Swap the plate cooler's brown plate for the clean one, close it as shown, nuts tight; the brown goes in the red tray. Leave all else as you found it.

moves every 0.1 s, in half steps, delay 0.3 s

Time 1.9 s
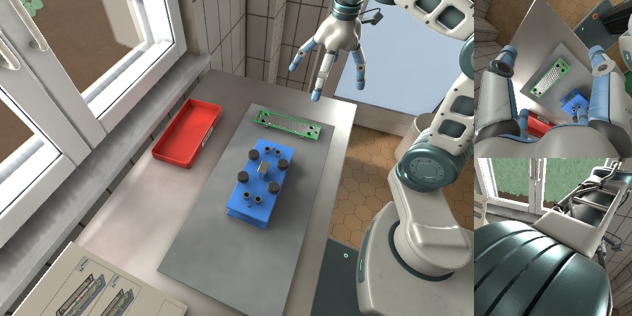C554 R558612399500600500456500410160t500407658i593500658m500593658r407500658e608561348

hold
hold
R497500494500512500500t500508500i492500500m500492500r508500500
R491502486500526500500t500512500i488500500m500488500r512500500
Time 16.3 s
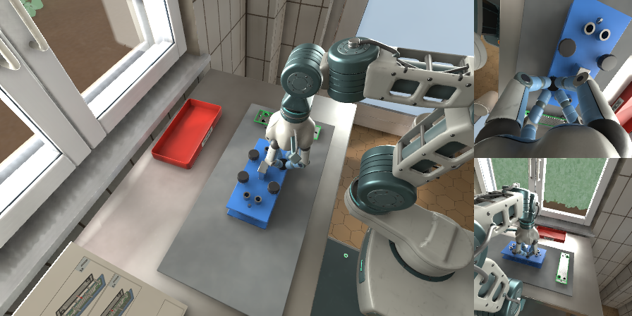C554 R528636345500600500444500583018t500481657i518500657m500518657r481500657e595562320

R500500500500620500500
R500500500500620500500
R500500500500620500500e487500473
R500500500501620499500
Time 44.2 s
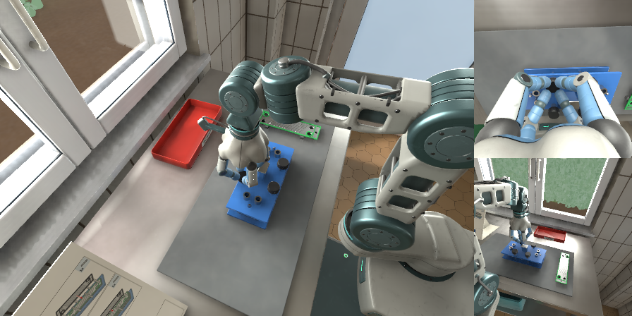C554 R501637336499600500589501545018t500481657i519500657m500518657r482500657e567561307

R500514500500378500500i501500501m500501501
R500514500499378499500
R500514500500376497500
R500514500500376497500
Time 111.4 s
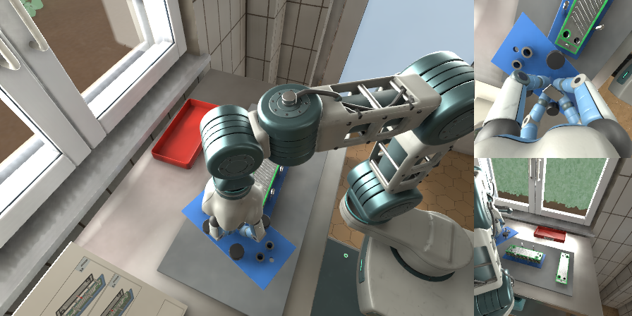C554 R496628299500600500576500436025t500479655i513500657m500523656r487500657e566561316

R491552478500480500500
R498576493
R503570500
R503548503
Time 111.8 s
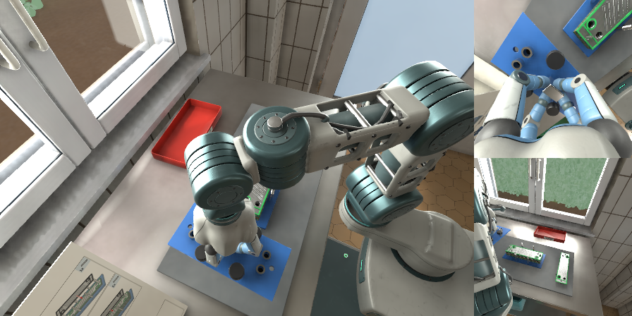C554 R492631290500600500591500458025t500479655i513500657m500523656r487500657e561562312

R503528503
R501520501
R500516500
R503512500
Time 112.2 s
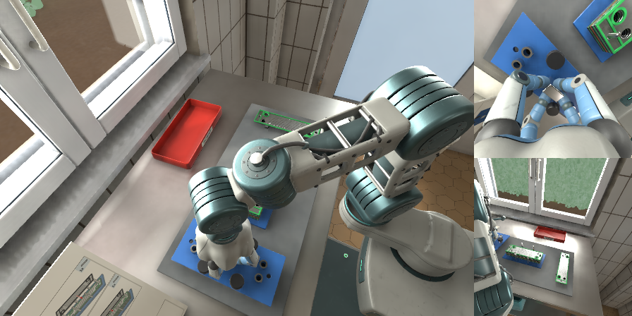C554 R492646289500600500592500461025t500479655i513500657m500523656r487500657e558563312

R501504501
hold
hold
R501502501t500513494i478500486m500478488r522500486
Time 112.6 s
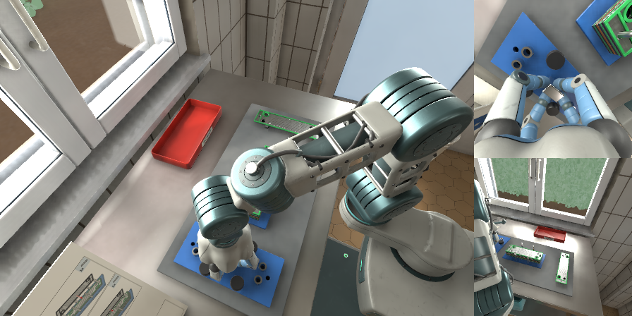C554 R492652289500600500592500461025t500479655i513500657m500523656r487500657e557564311

Rt500499500i499500500m500499500r499500500
Rt500498500i502500500m500502500r498500500
Rt500496500i504500500m500504500r496500500
Rt500490500i516500499m500510500r485500499
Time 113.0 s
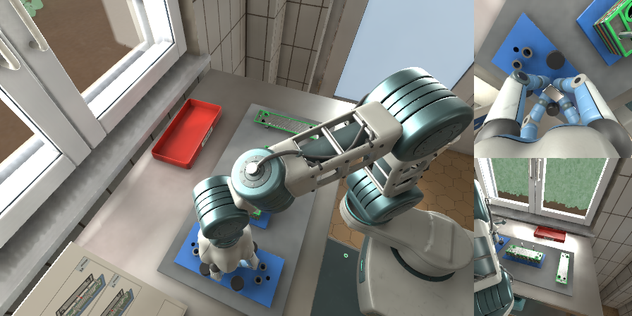C554 R492652289500600500592500461026t500478656i514500657m500523656r487500657e557564311

Rt500488501i518500500m500512501r480500499
Rt500494501i513500500m500506501r485500500
Rt500500501m500500501r494500500
R500492500
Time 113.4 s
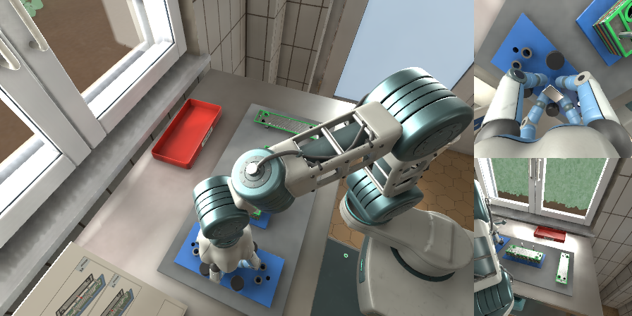C554 R492652289500600500592500460041t500470656i524500657m500531657r477500657e557564311

R500480500m500498500
R500460500
R500436500
R510434524500506500500t500487500i512500500m500512500r488500500
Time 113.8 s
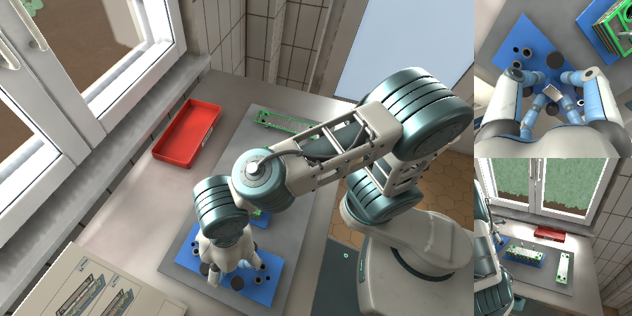C554 R492651289500600500592500460047t500468657i533500657m500533658r467500657e557564312

R527450564500520500500t500475500i524500500m500524500r476500500
R539470598500530500500t500473500i527500500m500527500r473500500
R546486611500534500500i519500500
R546496614500536497500
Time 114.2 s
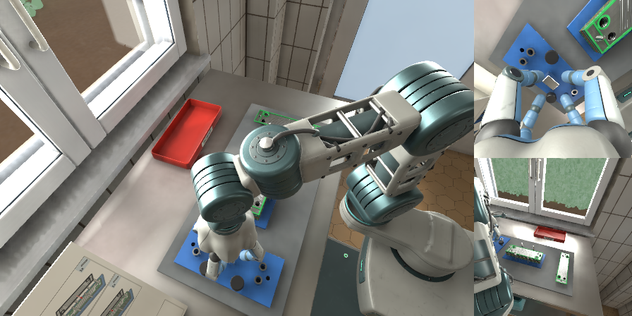C554 R494639292500600500590500457059t500460657i538500657m500539658r461500657e561563313

R548498615500536497500
R548496615501536499500
R548496615501536499500
R546496614500536500500
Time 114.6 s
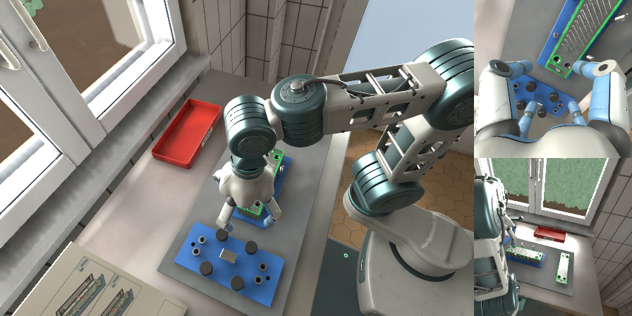C554 R504636316500600500576500435104t500438657i561500657m500561658r439500657e574561323

R546498614500536500500
R545498604501532499500
R537498588501528499500
R527498567501522499500
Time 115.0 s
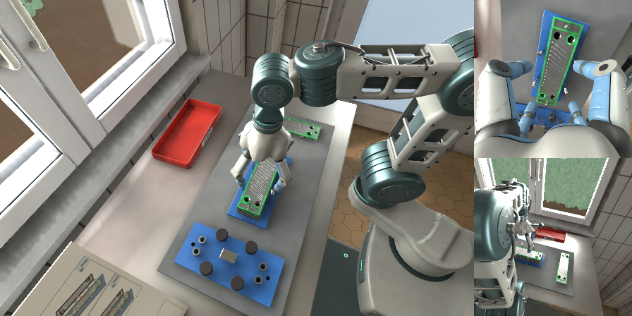C554 R514635341499600499556500417105t500438657i562500657m500562658r438500657e584560329

R518498545501514499500
R509498525503508500500
hold
R501500501500500500500
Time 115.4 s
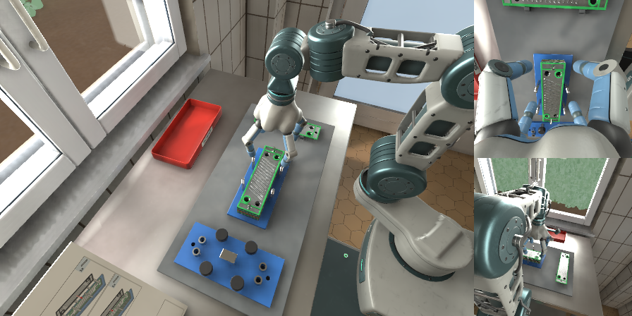C554 R522635358500600499539499408105t500438657i562500657m500562658r438500657e589560333

hold
hold
hold
R494502486
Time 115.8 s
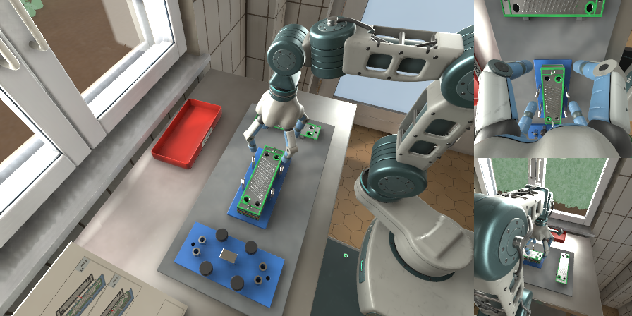C554 R523635360500600500538500407105t500438657i562500657m500562658r438500657e589560333

R487506471
R478512448
R473522436
R482544455
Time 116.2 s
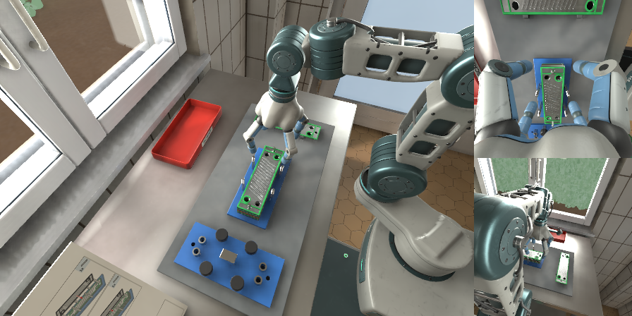C554 R522635359500600500537500407105t500438657i562500657m500562658r438500657e589560333

R494562483
R500558500
R500542500
R500530500
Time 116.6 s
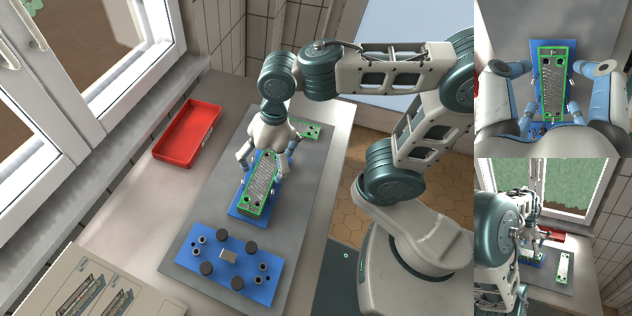C554 R518642348501600500538500407105t500438657i562500657m500562658r438500657e586560331

R501522501
R501514501
hold
hold
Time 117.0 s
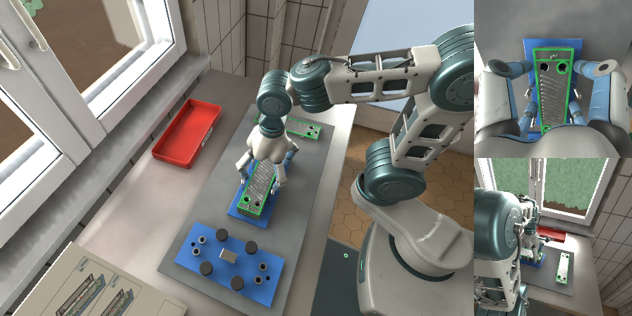C554 R517651348500600500538500407105t500438657i562500657m500562658r438500657e583561332

Rt500505500i495500500m500495500r505500500
hold
Rt500505500i495500500m500495500r505500500
Rt500505500i495500500m500495500r505500500
Rt500505500i495500500m500495500r505500500
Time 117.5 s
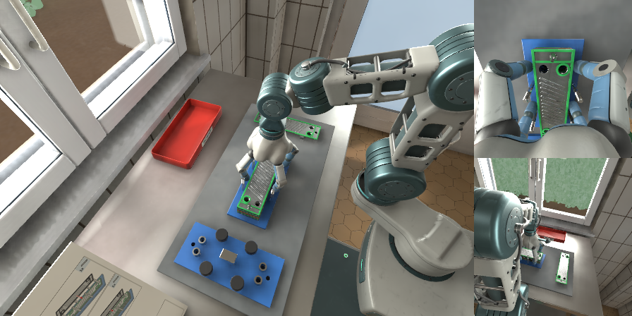C554 R518652349500600500538500407100t500441657i560500657m500560658r440500657e583561332

Rt500505500i495500500m500495500r505500500
Rt500500501i499500500m500499500r505500500
Rt500506499i490500499m500490499r509500499
Rt500513497i480500496m500480496r519500496
Rt500519496i471500493m500471493r528500494
R500498500r527500494
R500488500
R500478500
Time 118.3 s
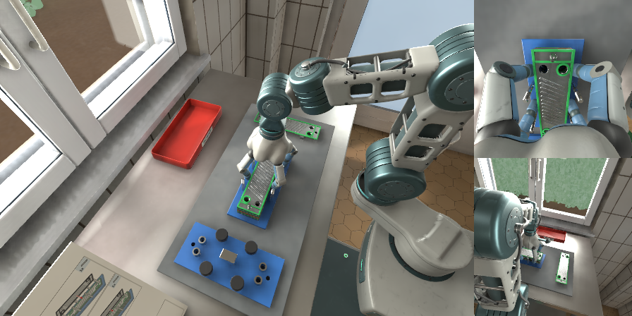C554 R518652349500600500538500407085t500449657i552500657m500552657r448500657e583561332

R500472500
R500468500
R500458500
R500450500
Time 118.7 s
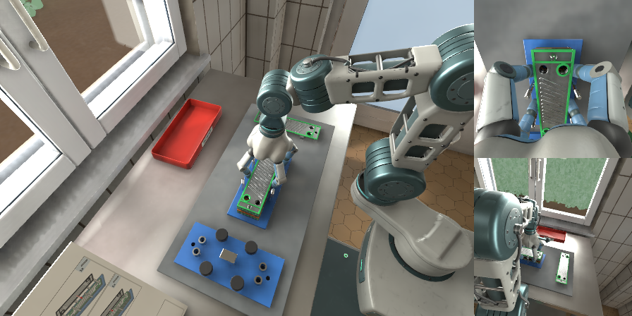C554 R518650349500600500538500407083t500449657i552500657m500552657r449500657e583561332

R500454500
R500466500
R500480500
hold
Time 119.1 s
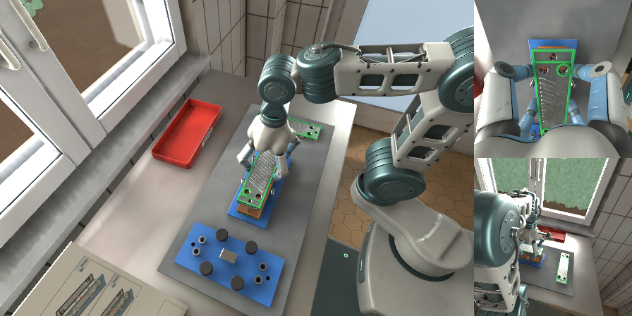C554 R518640349500600500538500407083t500449657i552500657m500552657r449500657e586560331

hold
hold
hold
R503498503499506501500
R504498507499512501500
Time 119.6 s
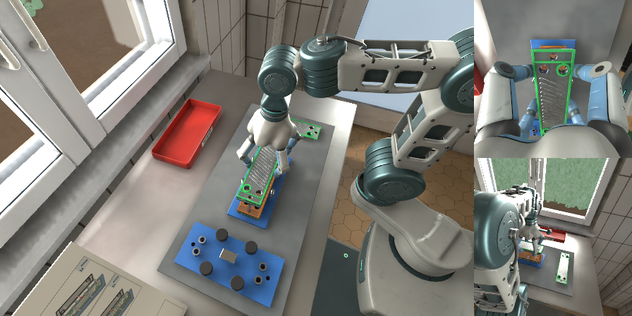C554 R518638349500600500538500407083t500449657i552500657m500552657r449500657e586560331

R510496513500520500500
R515496519500528500500
R517498522499532501500
R519498524497536500500
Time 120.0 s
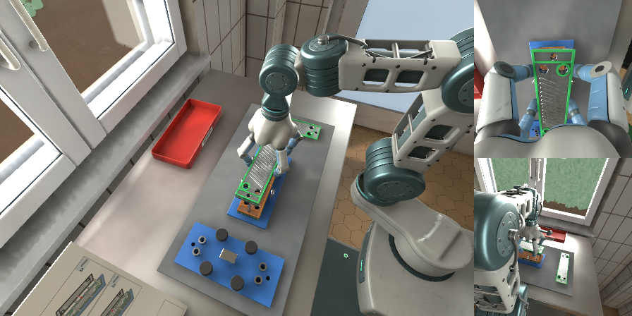C554 R518638350500600500532500405083t500449657i552500657m500552657r449500657e587560331

R519498524499536499500
R518498525500536500500
R519498526500536500500
R519496526499536501500
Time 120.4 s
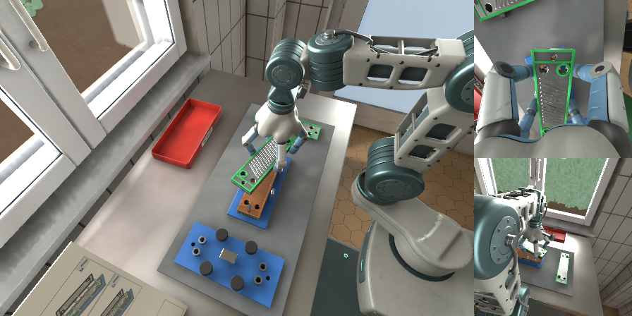C554 R522638354500600500507500400083t500449657i552500657m500552657r449500657e589560331

R519496524499536501500
R519496524500536500500
R519498524500536500500
R519498524500536500500
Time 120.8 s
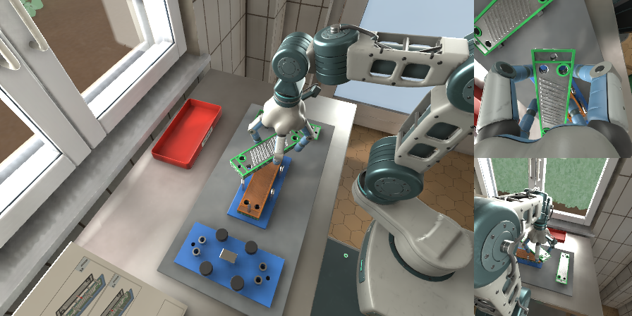C554 R526638360500600500480500402083t500449657i552500657m500552657r449500657e591560331

R520498525500536500500
R518496525500536500500
R518496525500536500500
R518496525501536501500
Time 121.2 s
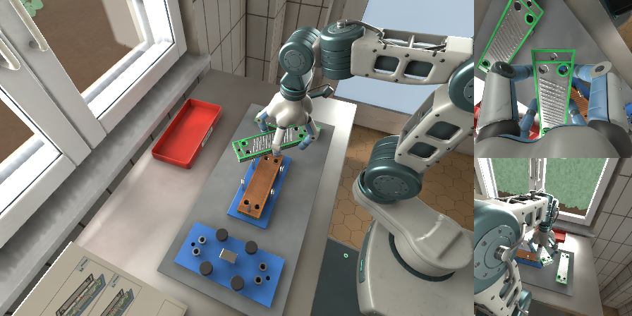C554 R530638365500600500454500411083t500449657i552500657m500552657r449500657e592560330

R519498524500536503500
R519498524499538501500
R519496526500536500500
R518496525500536500500
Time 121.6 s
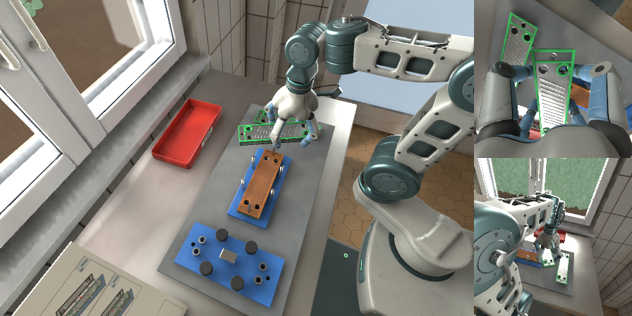C554 R534638370500600500431500427083t500449657i552500657m500552657r449500657e592560330

R517496522501534501500
R516498521501530501500
R512498514500522500500
R507498510500514500500
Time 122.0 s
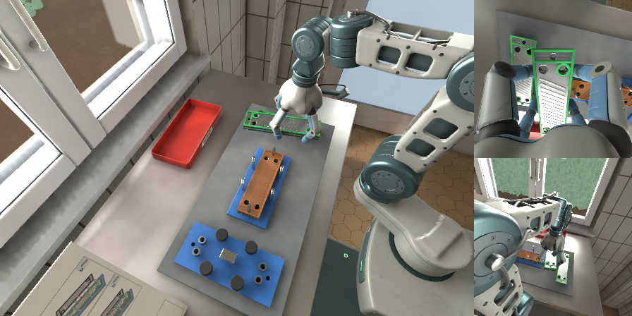C554 R538638376500600499414500449083t500449657i552500657m500552657r449500657e593560330

hold
R501496501501502501500
hold
hold
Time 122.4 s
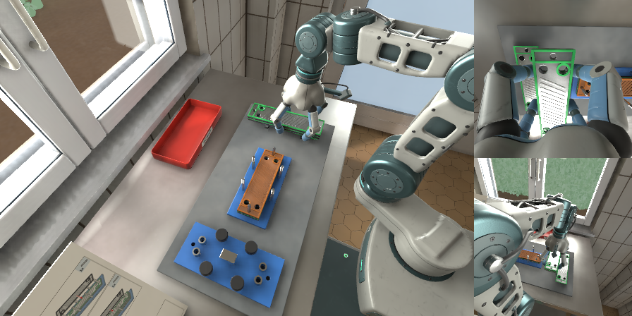C554 R540638379500600500407500462083t500449657i552500657m500552657r449500657e593560331

hold
R504506510
R510516524
R517528543m501474493r526500493
R521538559m501474493
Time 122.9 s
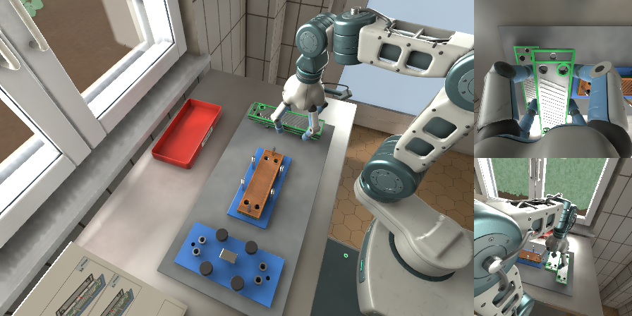C554 R540638379500600500407500463083t500449657i552500657m500552657r449500657e593560331

R521540556m501474493
R517534543m501474493
R510526524m501474493
R503520511m501474493
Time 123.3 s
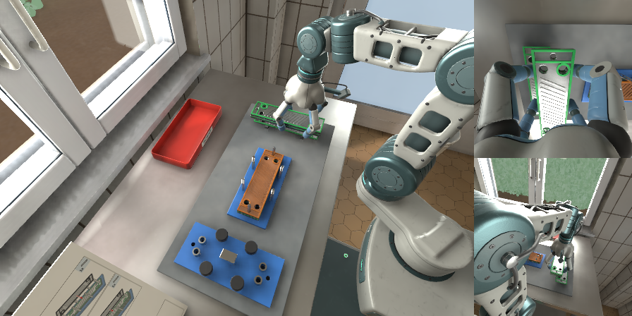C554 R543644387500600500407500462083t500449657i552500657m500552657r449500657e591560336

R502518504m501474493
R501518501m501474493
R501516499m501474493
R501514499m502474493
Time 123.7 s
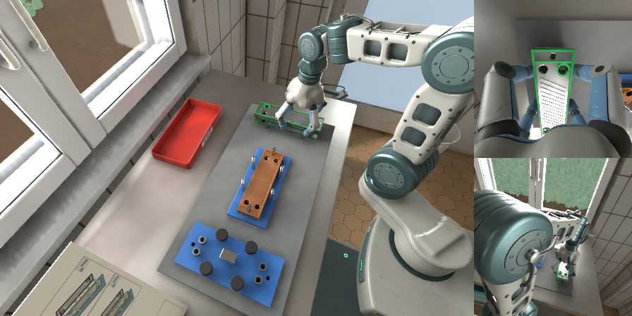C554 R546651394500600500407500462083t500449657i552500657m500552657r449500657e589561341

R500508500m502474493
Rm502474493
Rm502474493
Rm502474493
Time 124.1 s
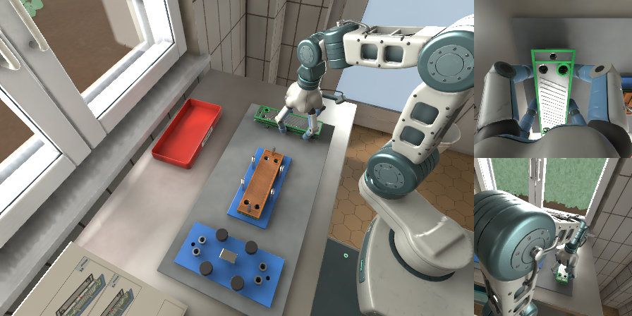C554 R546655394500600500407500462083t500449657i552500657m500552657r449500657e588561343

R500502500t500512498i480500496m501480496r520500496
Rt500504499i493500499m500493499r507500499
Rt500499500i501500500m500501500r499500500
Rt500497500i503500500m500503500r497500500
Rt500495500i504500500m500505500r495500500
Rt500494500i506500500m500506500r494500500
Rt500494500m500505500r494500500
Rt500498500i502500500m500502500r498500500
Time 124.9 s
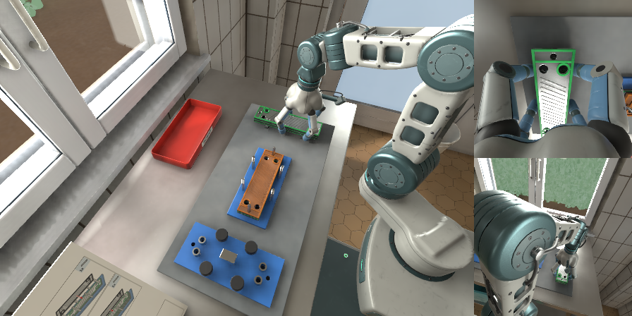C554 R546656394500600500407500462088t500447657i554500657m500554657r447500657e588561343

R500496500
R500484500
R500466500i499500500
R500438500
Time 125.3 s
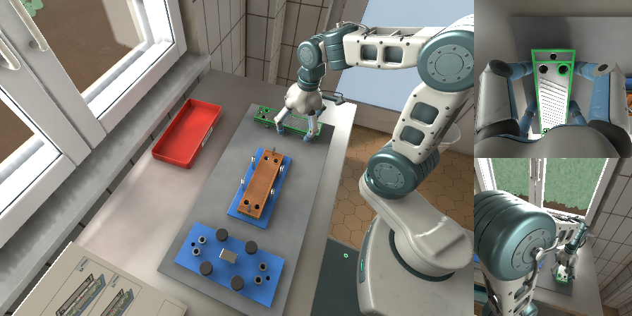C554 R546656394500600500407500462099t500441657i559500657m500559657r441500657e588561343

R496416493499506499500
R478422459499530499500
R457442423500554500500
R441470397500574500500
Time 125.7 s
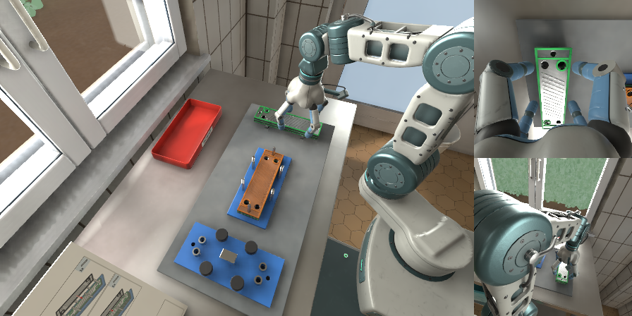C554 R546648394500600500407500462099t500441657i559500657m500559657r441500657e590561340

R434490384499584499500
R431500381497588500500
R432500380499588501500
R434500378499586501500
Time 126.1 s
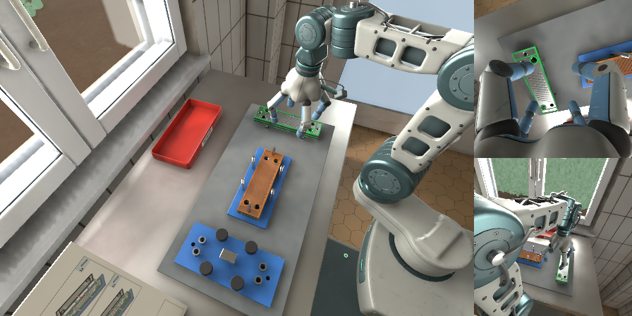C554 R536636377500600501400500506099t500441657i559500657m500559657r441500657e588560326

R434500381497584500500
R441500394497578500500
R450500411499566501500
R465500436499548501500
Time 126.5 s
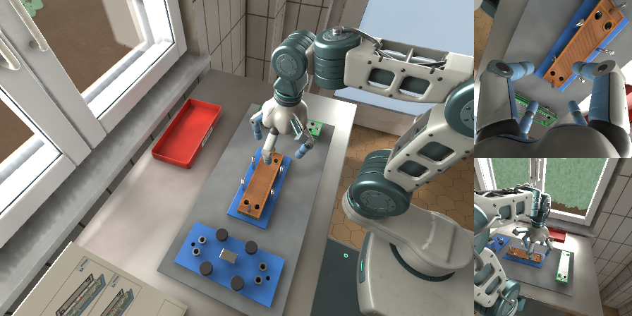C554 R523635354500600501419499559099t500441657i559500657m500559657r441500657e585561317

R476500461499530501500
R490500482500514500500
hold
R500500500
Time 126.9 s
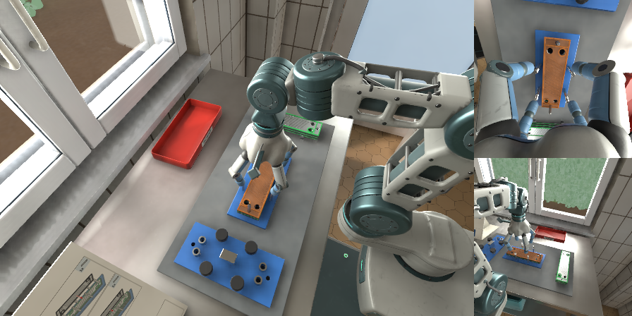C554 R512636335500600500457500590099t500441657i559500657m500559657r441500657e579561309

hold
hold
hold
R501512501
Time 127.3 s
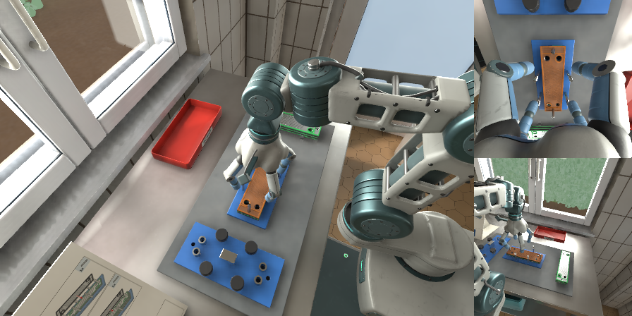C554 R511636332500600501463500593099t500441657i559500657m500559657r441500657e578561308

R500528503
R499544501
R500554500
R500548500
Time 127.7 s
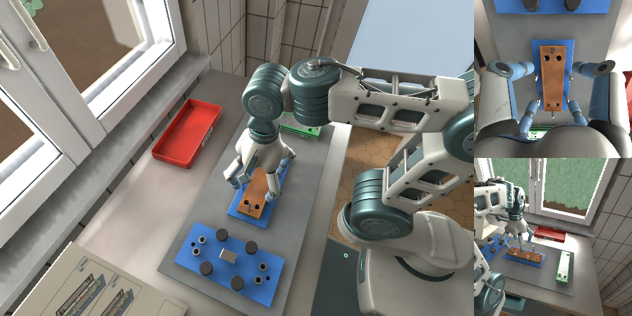C554 R511637333500600500463500593099t500441657i559500657m500559657r441500657e577561308

R500536500
R500528500
R501522499
R500512500
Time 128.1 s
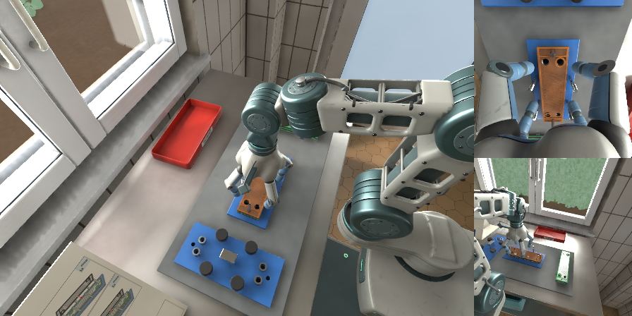C554 R511647333500600500463500593099t500441657i559500657m500559657r441500657e575560309

hold
hold
Rt500505500i495500500m500495500r505500500
hold
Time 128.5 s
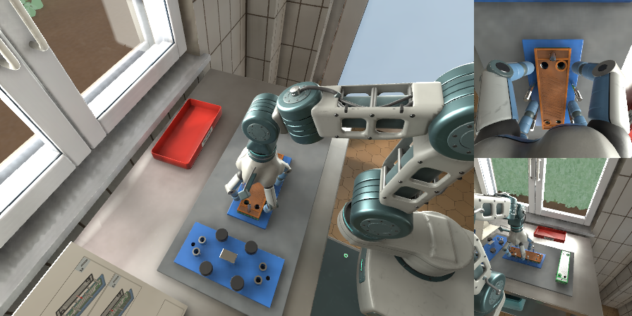C554 R511652333500600500463500593099t500441657i559500657m500559657r441500657e574560309

Rt500505500i495500500m500495500r505500500
Rt500505500i495500500m500495500r505500500
Rt500505500i495500500m500495500r505500500
Rt500501500i495500500m500495500r505500500
R500500500t500499500i495500500m500495500r501500500
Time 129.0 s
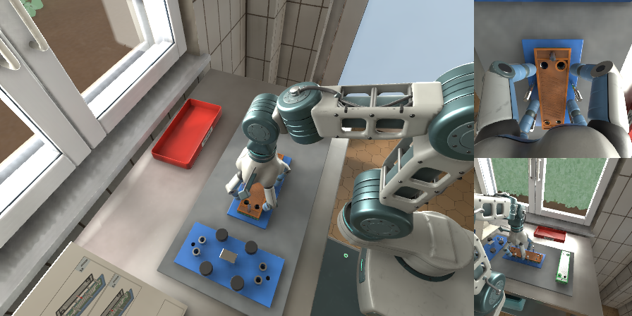C554 R511652333500600500463500593087t500447657i553500657m500554657r447500657e574560309

Ri501500500m500499500r499500500
Rt500504500i496500499m500496499r505500499
Rt500507499i491500498m500491498r510500498
R500500500t500508499i488500498m500489498r513500498
R500492500t500508499i489500498m500489498r511500498
R500482500i491500499m500491499r510500499
